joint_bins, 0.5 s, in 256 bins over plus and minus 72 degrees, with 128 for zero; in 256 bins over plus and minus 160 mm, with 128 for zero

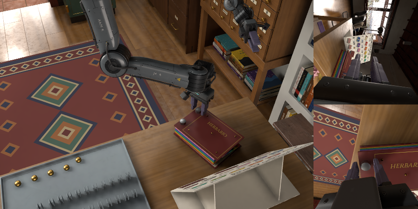R joints 13 9 -35 79 -69 -74 15, 369 -68 78, 1 0 -100, 100 -6 1, 40. L joints 12 62 -73 89 33 33 -42, 430 260 226, 68 -73 -8, -2 -13 99, 29. Torso joints 684. Base. Camera 801 -876 1081, -43 53 -73, 79 62 -2

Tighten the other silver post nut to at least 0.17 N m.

150 140 92 126 122 154 54 107 128 128 128 128 128 128 128 77 128 128 128 128
